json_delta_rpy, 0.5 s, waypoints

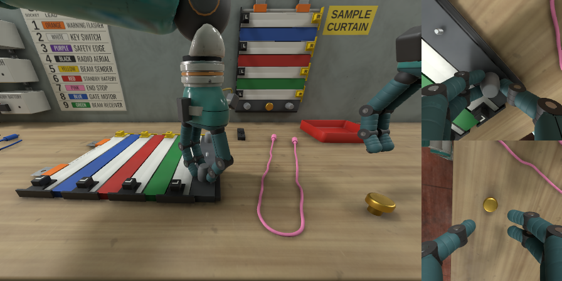R 371 -256 964, 0 0 -100, 98 21 0, 40, tips 0 -30 146, 12 28 147, -12 28 147. L 431 10 893, 0 -1 -100, -74 -68 1, 16, tips 0 17 145, 12 -16 146, -12 -16 147. Base. Head 0 24. Camera 200 0 1055, 91 0 -41, 0 -100 0

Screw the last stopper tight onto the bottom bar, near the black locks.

{"right": {"position": {"x": -0.2, "y": 0.0, "z": 0.0}, "thumb": {"thumb_x": 0.0, "thumb_y": 0.3, "thumb_z": -0.1}, "index": {"index_x": 0.0, "index_y": 0.1, "index_z": -0.1}, "middle": {"middle_x": 0.0, "middle_y": 0.1, "middle_z": -0.1}}, "left": {"position": {"x": -0.2, "y": 2.2, "z": -0.2}, "rotation": {"roll": -0.1, "pitch": -0.5, "yaw": -63.1}, "grip": 0.01, "thumb": {"thumb_x": 0.0, "thumb_y": -6.9, "thumb_z": -2.2}, "index": {"index_x": 0.0, "index_y": 5.5, "index_z": -1.4}, "middle": {"middle_x": 0.0, "middle_y": 4.8, "middle_z": -1.5}}, "base": {"forward": 0.1, "left": 0.0, "turn_left": 0.0}, "head": {"pan": -0.2, "tilt": 0.0}}
